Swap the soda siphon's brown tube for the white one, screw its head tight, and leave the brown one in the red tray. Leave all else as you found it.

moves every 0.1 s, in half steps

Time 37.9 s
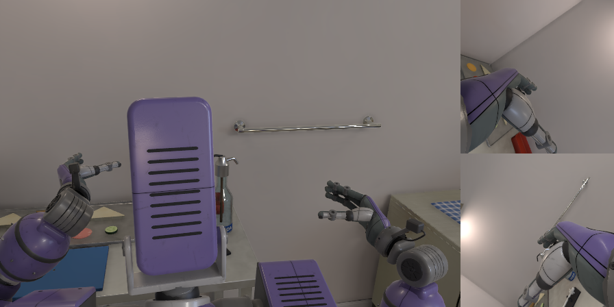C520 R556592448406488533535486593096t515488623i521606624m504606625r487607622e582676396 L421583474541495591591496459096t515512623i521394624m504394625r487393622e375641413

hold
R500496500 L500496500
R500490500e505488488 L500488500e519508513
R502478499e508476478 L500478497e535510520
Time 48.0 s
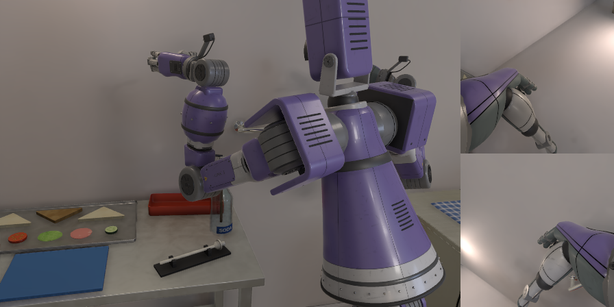C520 R590536587402488484485486598096t515488623i521606624m504606625r487607622e650616544 L459527545492495600600496508096t515512623i521394624m504394625r487393622e482604494

hold
hold
hold
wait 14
R490504498503500497500 L501502502501502504500e494506487
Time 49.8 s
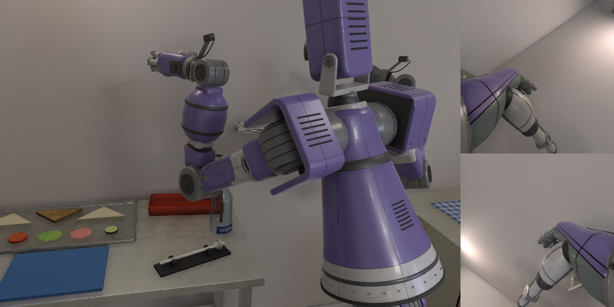C520 R590536587402488484486486598096t515488623i521606624m504606625r487607622e650616544 L459527545492495600600496507096t515512623i521394624m504394625r487393622e482604494

R481510496506500495500 L501506504501504510500e487514472
R471516493510500494500 L501514504500506516500e483524455
R461520491514500491500 L502520509501510523500e488536445
R454524489518500487500 L503524510502512530500e497544437
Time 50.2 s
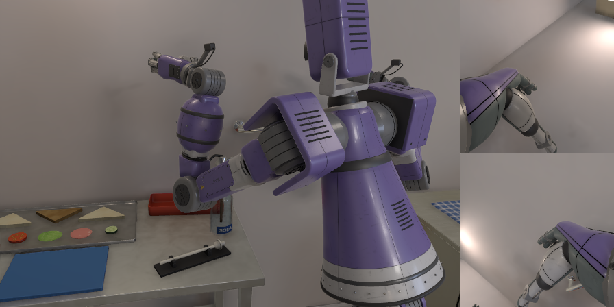C520 R583540585402495483484478596096t515488623i521606624m504606625r487607622e648618543 L460530547499494600599510502096t515512623i521394624m504394625r487393622e480609486

R448528489520500486500 L505528512503514534500
R448528489521500485500 L506528510503516534500
R446530488521500485500 L506530510501518536500
R448528489522500486500 L505528509501516536500
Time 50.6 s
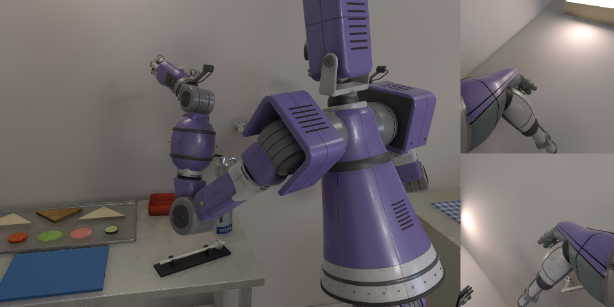C520 R572546583402509483481466592096t515488623i521606624m504606625r487607622e647619543 L462536549512494599593535491096t515512623i521394624m504394625r487393622e479617472

R450528487525500487500 L506530508501516536500
R453526488524498485500 L508530506501518536500
R456526488522498486500 L508528506501520536500
R457526486524498488500 L508528506500520534500
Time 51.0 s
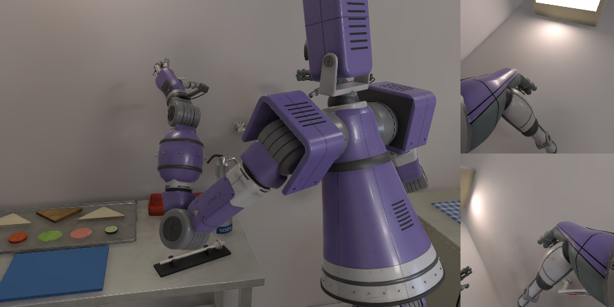C520 R563553581403521485477452585096t515488623i521606624m504606625r487607622e646619543 L464543551525499597579558480096t515512623i521394624m504394625r487393622e476618456

R458526488524498488500 L510528505500518534500
R461524488524498488500 L511528501500518534500
R463524487524498488500 L511528501499520533500
R463524487525496489500 L511528501497522534500
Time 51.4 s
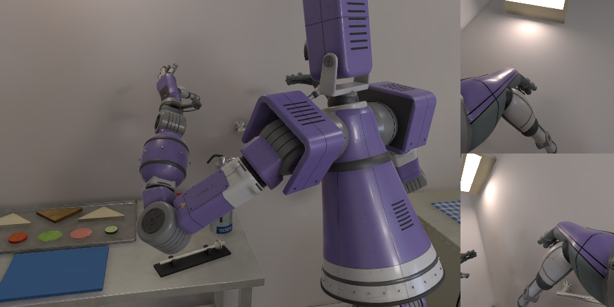C520 R554558578406532488470440575096t515488623i521606624m504606625r487607622e645619544 L467549551538507592559575470096t515512623i521394624m504394625r487393622e467608440

R464524488525496489500 L513526500497522534500
R465524490525498489500 L512526498497520534500
R467524489525498489500 L512526498496520532500
R467524486525496489500 L512526495496520532500
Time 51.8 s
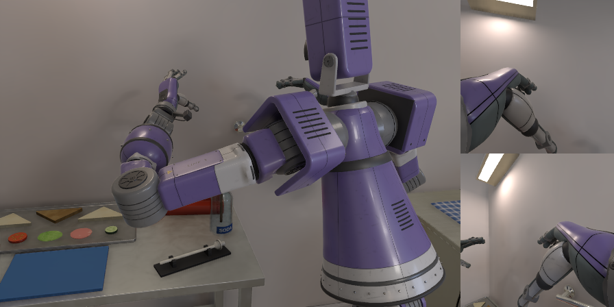C520 R547564576409541493464430562096t515488623i521606624m504606625r487607622e644619545 L469555551547520586534586461096t515512623i521394624m504394625r487393622e457584430

R470524486525496489500 L513528494495520531500
R470524486525496492500 L515528496493522532500
R470522486525498492500 L517528496492522533500
R470524486526498491500e488504505 L516528494492522533500
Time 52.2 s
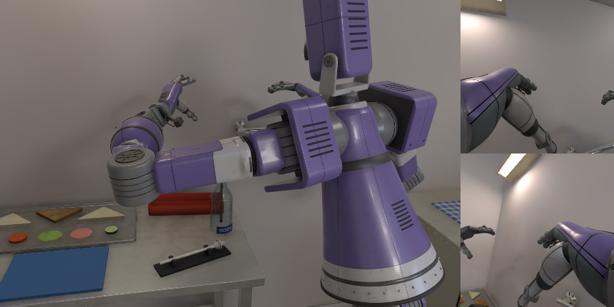C520 R541569573412548499458423547096t515488623i521606624m504606625r487607622e643619546 L473561549553535577507589455096t515512623i521394624m504394625r487393622e455573430

R470524486526496491500e490504506 L516528494492522533500
R473524486525496492500 L515526496492522533500
R474524485525496492500 L515524496492522533500
R474524485526496494500 L516522494492520531500
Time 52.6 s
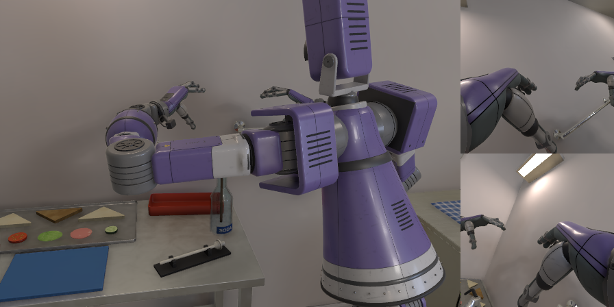C520 R536574571415552505453418533096t515488623i521606624m504606625r487607622e641620547 L475567548554550567482585451096t515512623i521394624m504394625r487393622e454569433

R473524484528496492500 L516522494490520532500
R476522484526498494500 L515522493490520532500
R476522484526498494500 L516522494492522533500
R476524484526498494500 L516522494492522533500
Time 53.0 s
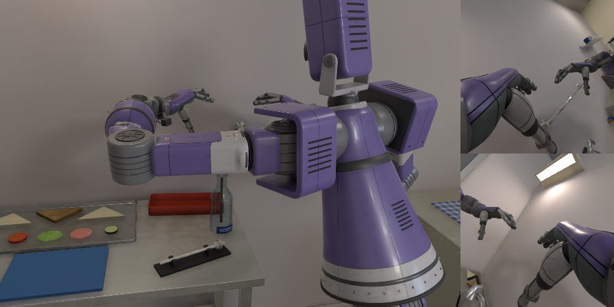C520 R530579567417554515447416513096t515488623i521606624m504606625r487607622e640620548 L479573546549568554452573451096t515512623i521394624m504394625r487393622e453565437

R477524482526496494500 L516520494492522533500
R479524481526496494500 L513518494492520531500
R479526481526498494500 L515518493490520532500
R479524481525498495500 L515518493490520532500
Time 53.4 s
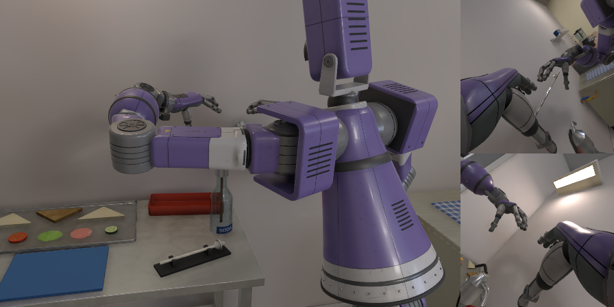C520 R525585564419554524444418497096t515488623i521606624m504606625r487607622e638621548 L481577544538582543430556456096t515512623i521394624m504394625r487393622e452562443

R480524480526498494500 L516520494490520532500
R480524480527498495500 L516520494490520532500
R481524477527498495500 L516518494492520533500
R481526477526496494500 L515516496493520532500
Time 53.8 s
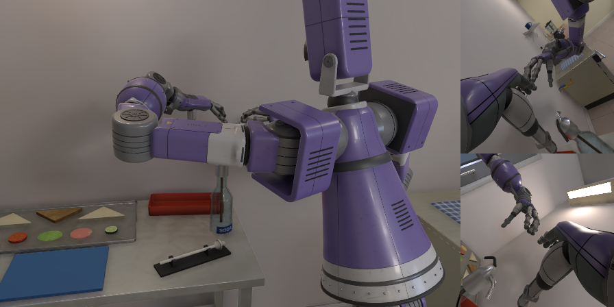C520 R521589560421552533441421482096t515488623i521606624m504606625r487607622e636622547 L484581543526591534415538463096t515512623i521394624m504394625r487393622e452557448

R482524476526496494500 L515518496492520533500
R483524477526498496500 L515518493492520533500
R483526477526498496500 L515518493490520532500
R485526476527498495500 L513516494492518528500
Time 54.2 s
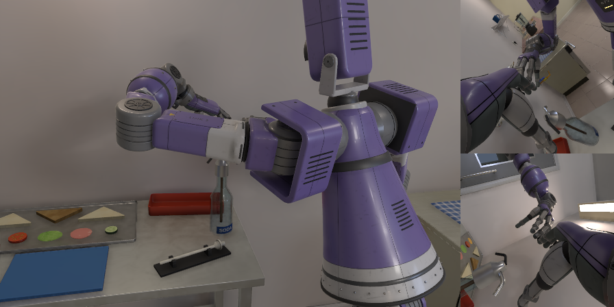C520 R517595555422547542438430464096t515488623i521606624m504606625r487607622e635624546 L486586541506597525404512476096t515512623i521394624m504394625r487393622e452553454

R483526477527498495500 L510514497494516524500
R485526476527498495500 L507508499497512518500
R485526476525498495500 L506504498498514513500
R485528473526498496500 L503502497497542515500
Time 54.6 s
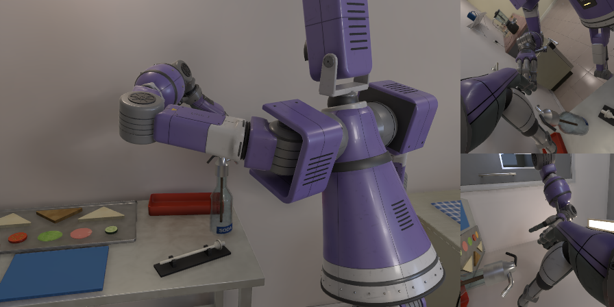C520 R514600551423540550437440451096t515488623i521606624m504605625r487607622e633626544 L487588540496597522401499488096t515512623i521394624m504396626r487393622e453551458

R485528473526498496500 L500502500496576519500
R485528473527498495500 L503502503495596522500e524480590
R485526473526498494500m500503500 L505500503495602522500m500496499r500494499
R487526472526500494500r500506499 L506498500495602522500r499490498
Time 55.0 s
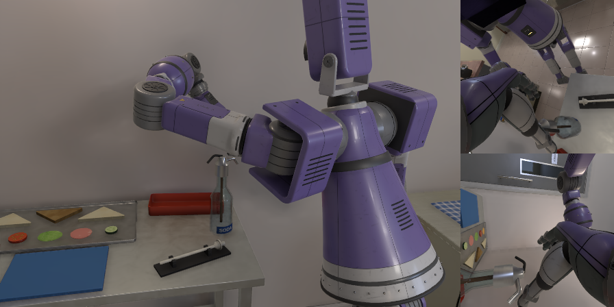C520 R512605545424532556436453440096t515488623i521606624m504607625r489603623e632628540 L487587540496597523416484552096t515512623i521394624m504393625r488398623e457548473

R487526469527500495500m500501500r499507498 L504502499494600524500m500498500r498490497e536466567
R487528469527500495500r498505498 L503502500494600524500m500501500r499492497e541440552
R490528469525500495500m500499500 L501500502494600524500r499494498e548416538
R490530467525498495500r500499500 L500500500494600524500m500501500r500501500e554408527
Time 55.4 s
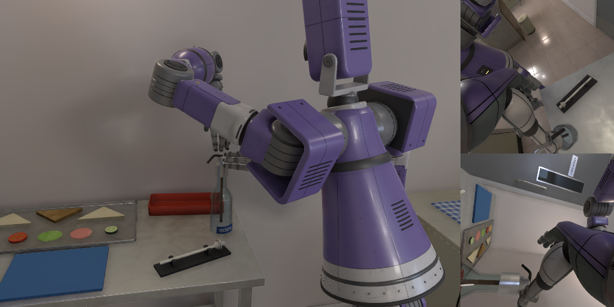C520 R509611539425523561434467432096t515488623i521606624m504607625r487609620e630631535 L487588540496597522475478594096t515512623i521394624m504394625r487389620e466537485

R492530465527498495500 L500498500497600524500r500504501e553414516
R493528464527500495500 L500498500495598522500e541436505
R492532462527502495500r500499501 L499502498495600522500
R493528464526502496500 L502500499495600522500e509476489
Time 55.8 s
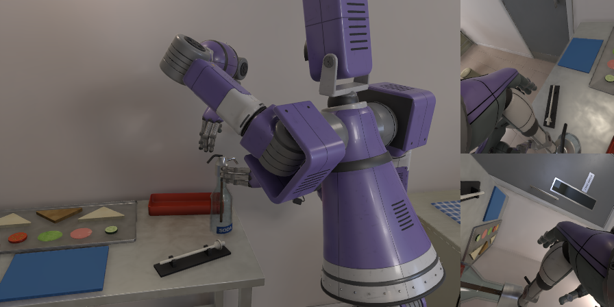C520 R507617531425513565433484427096t515488623i521606624m504606626r487608621e629634529 L487588540496597522547482586096t515512623i521394624m504393625r487393621e474524487

R493526464525500495500 L500498500495600522500
R496524467522500495500 L500498500495598522500
R497522471517502496500 L500500500495598522500
R498516476513500497500 L500500500495598522500e483490455
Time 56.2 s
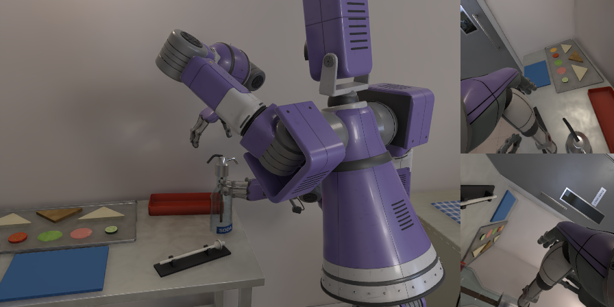C520 R507621526426506567433496426096t515488623i521606624m504606626r487607622e629636522 L487588540496597522590494542096t515512623i521394624m504393625r487393621e473521481

R499512483510500497500 L500500500495600522500e470504446
R499508493 L500500500497596521500
L500500500497598521500
R499500498500500500500 L499502498495598522500
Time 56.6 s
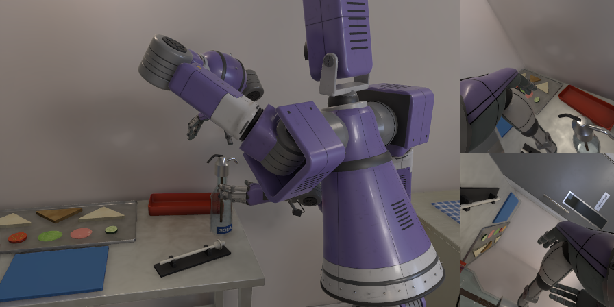C520 R506623524426504567433500426096t515488623i521606624m504606626r487607622e629636520 L487588540496597522592512463096t515512623i521394624m504393625r487393621e465523469

L500500500495594522500e465526409
L500500500499560514500
hold
L498500501500502500500
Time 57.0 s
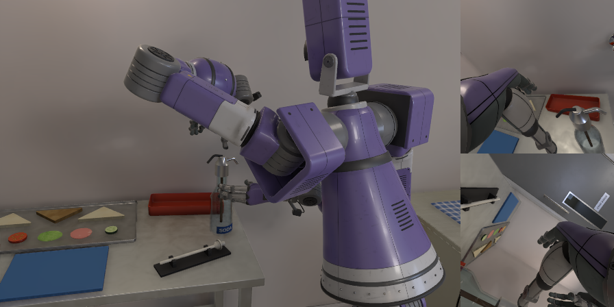C520 R506622523426504567433500426096t515488623i521606624m504606626r487607622e628636520 L487588540495597523572519433096t515512623i521394624m504393625r487393621e461527456

L498500501
hold
hold
B501497502
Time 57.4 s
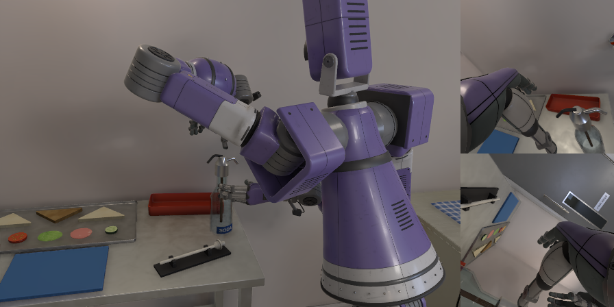C520 R506622523426504567433500426096t515488623i521606624m504606626r487607622e628636520 L487588540495597522572519434096t515512623i521394624m504393625r487393621e461527456

B503492506
B506485512
B508479516
B510474520
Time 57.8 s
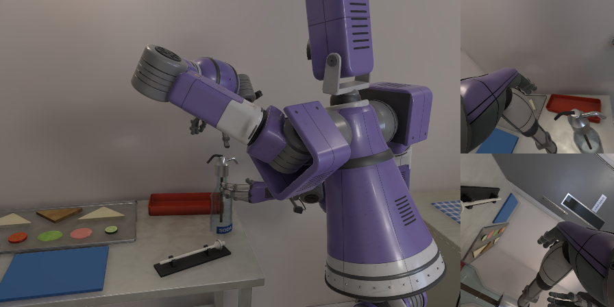C520 R508622527424504565435500424096t515488623i521606624m504606626r487607622e630636526 L488588543495597522575519436096t515512623i521394624m504393625r487393621e464527457

B512471523
B513467526
B514465527
B515464528
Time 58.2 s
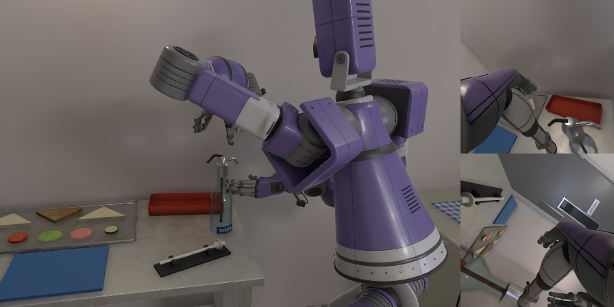C520 R512622534419504559441500419096t515488623i521606624m504606626r487607622e633636542 L491588549493597522579519442096t515512623i521394624m504393625r487393621e473527462

B515464528
B515464528
B514466527
B512469525
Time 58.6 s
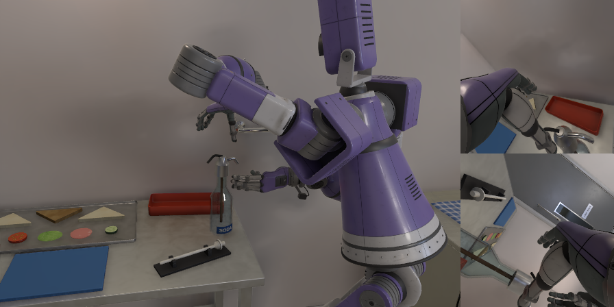C520 R514622543415504552448500415096t515488623i521606624m504606626r487607622e635636561 L493588556491597521584519449096t515512623i521394624m504393625r487393621e482527467

L500500500 B510473521
B509478517
R499500498 B507483513
B505489509
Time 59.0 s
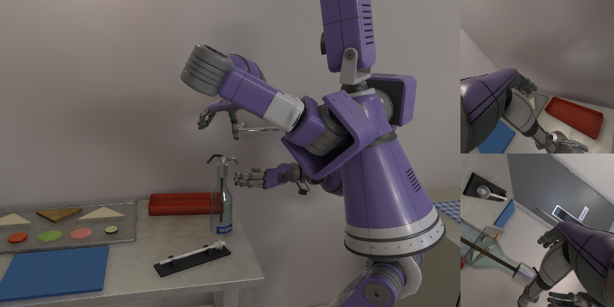C520 R516622548412504548452500412096t515488623i521606624m504606626r487607622e635636573 L493588560490597520586519453096t515512623i521394624m504393625r487393621e487527471

B502495504
hold
hold
hold
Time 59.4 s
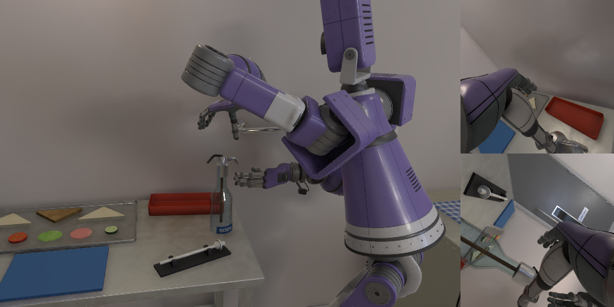C520 R516622548412504548452500412096t515488623i521606624m504606626r487607622e635636574 L493588560490597521586519453096t515512623i521394624m504393625r487393621e488527472

hold
R497510503 L500508500497500500500t500499500i500501500m500502500r500503500
R491524502 L500516497495500497500t500493501i500507501m500508500r500509500
R483544501 L502528496490498495500t500491501i500507501m500512500r500512500
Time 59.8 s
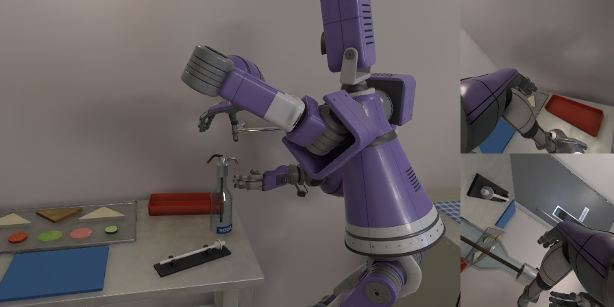C520 R515626548412504548452500412096t515488623i521606624m504606626r487607622e635637574 L494590559491598518587516453094t515508624i521399625m504398625r487399621e488527473

R474562504 L503538495486498493500t500492501i500507501m500506500r500506500
R468572509 L504548492482498491500t500495500i500505500m500505500r500504500
R463576513 L501554492481500490500t500488501i500507501m500503500
R460562515 L502552493484500493500t500498500i500501500m500502500
